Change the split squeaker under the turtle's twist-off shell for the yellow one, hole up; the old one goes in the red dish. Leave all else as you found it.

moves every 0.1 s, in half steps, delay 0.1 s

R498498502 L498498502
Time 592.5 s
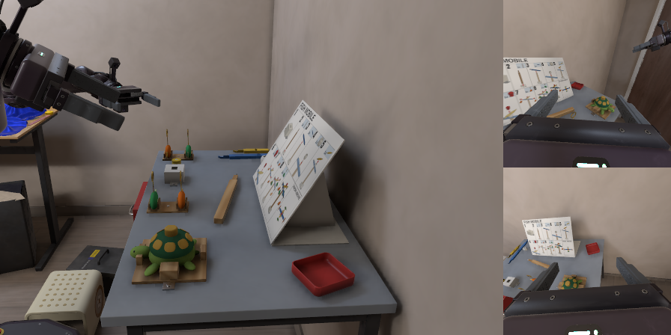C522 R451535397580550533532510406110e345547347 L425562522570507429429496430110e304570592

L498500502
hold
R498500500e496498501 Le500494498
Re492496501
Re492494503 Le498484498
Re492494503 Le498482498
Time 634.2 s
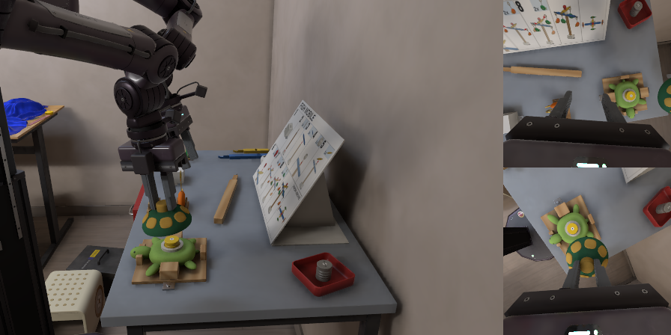C522 R459590426513599501597488478025e425501357 L465587483534594496487500401060e448504558

R497530540493426509500 L510494592500492498500
R495532540495426509500 L507496568500496498500
R497534538495426509500 L503498541
R497534536497432508500 L500498518
R498530532499440506500
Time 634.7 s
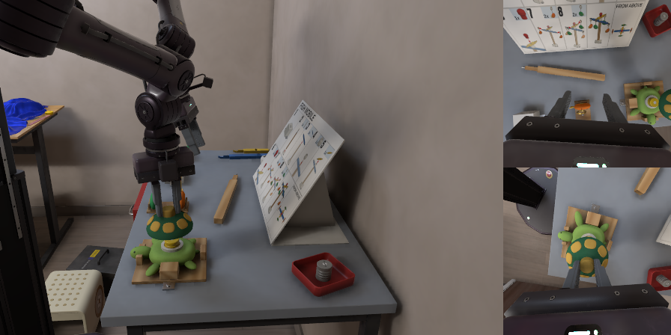C522 R459600438502600500585498552025e434501374 L467586502536593498493500400060e434485574

R497522524499454504500
R498514514500470502500
R497506506500486502500
hold
hold
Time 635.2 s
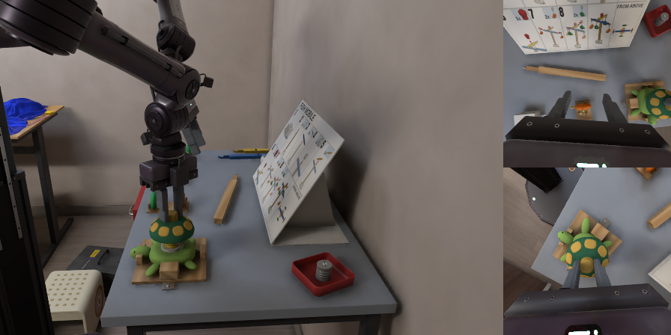C522 R459604442500600500570501572025e436501380 L467586502536593498493500400060e434485574

hold
hold
R496498497
R497498495 L498500498
R497498495
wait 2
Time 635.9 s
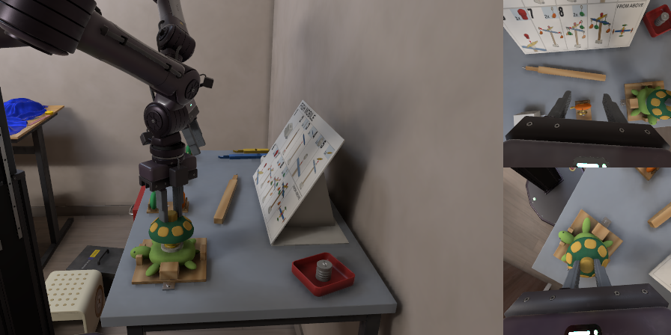C522 R459604442500600500570501571025e436501380 L467587502536593498493500400060e435486574

R498510498
R498520498500500498500
R496524497
R496524497
R498522498
R498518500502502500500
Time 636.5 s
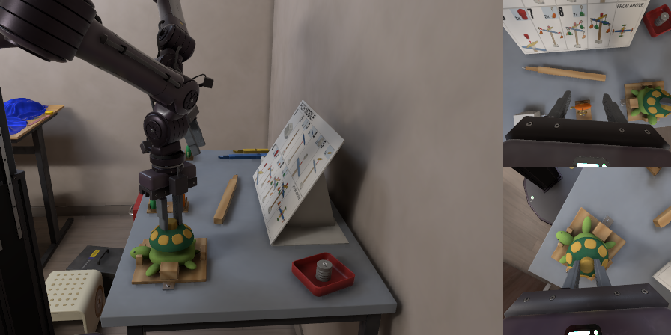C522 R459609441500600500570500571025e436503381 L467587502536593498493500400060e435486574

R496510499500522500500
R496502499500546500500
R496502497500574500500
R496502497500594500500
R496502497500604500500
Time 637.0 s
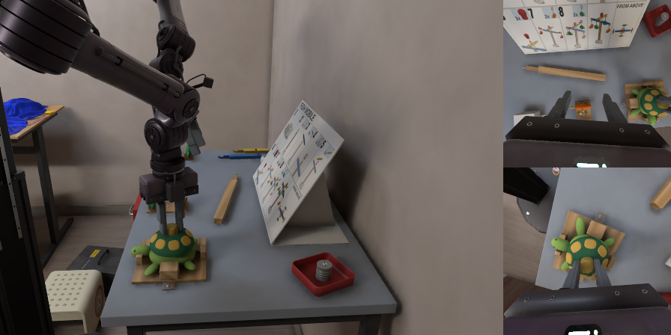C522 R459612442500600500589500545025e433508380 L467587502536593498493500400060e435486574

R496500497500606500500
R496500497500606498500
R498502498500606498500
R498502498500606498500
R498500498500604498500
